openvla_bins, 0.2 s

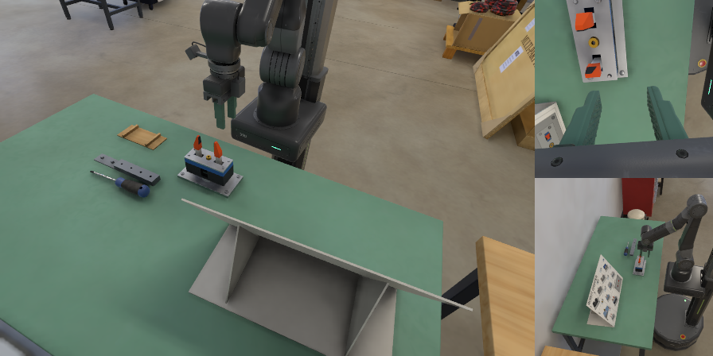R -104 -151 716, -7 70 71, 41 -63 66, 43. Base. Camera 612, 7 -70 -71

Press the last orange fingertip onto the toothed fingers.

144 101 135 128 129 127 161 128 128 128
